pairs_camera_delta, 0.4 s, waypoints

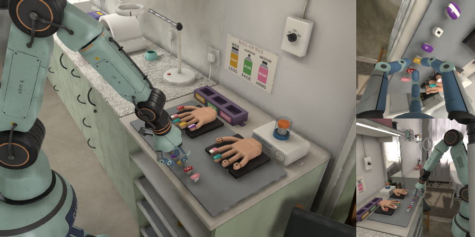R -4 132 993, 29 67 68, 79 -57 22, 26, tips 0 -21 147, 18 11 146, -18 10 147. Base. Camera 1619, -1 -82 -58

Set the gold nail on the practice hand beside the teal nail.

position x=+7 y=+16 z=+19 rotation rx=+0.0 ry=+0.0 rz=+0.0 thumb thumb_x=+0 thumb_y=+0 thumb_z=+0 index index_x=+0 index_y=+0 index_z=+0 middle middle_x=+0 middle_y=+0 middle_z=+0
